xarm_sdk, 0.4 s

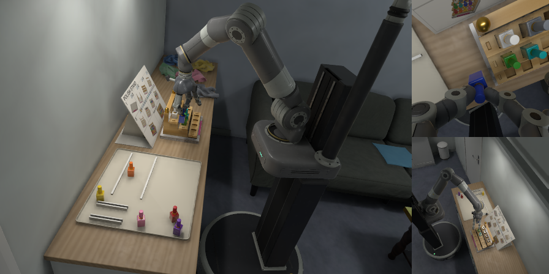R 449 -297 991, -3 -4 -100, -60 -80 5, 9, tips 0 -18 175, 30 98 175, 0 14 178, -30 105 172. Base. Camera 558 920 1687, -16 -81 -57, -99 10 13
arm.set_servo_cartesian([448.6, -296.6, 991.0, 177.3, 0.2, -36.9])
arm.set_gripper_position(51)
arm.move_thumb(0.0, -18.4, 175.0)
arm.move_index(30.3, 97.6, 175.4)
arm.move_middle(0.0, 14.0, 177.6)
arm.move_ring(-30.3, 105.1, 172.1)
base.move(0.0, 0.0, 0.0)

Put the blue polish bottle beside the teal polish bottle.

arm.set_servo_cartesian([425.0, -404.7, 1007.8, 177.3, 0.2, -36.4])
arm.set_gripper_position(0)
arm.move_thumb(0.0, -4.9, 169.4)
arm.move_index(30.3, 97.2, 175.6)
arm.move_middle(0.0, -6.0, 168.0)
arm.move_ring(-30.3, 109.1, 169.4)
base.move(0.2, 0.0, 0.0)
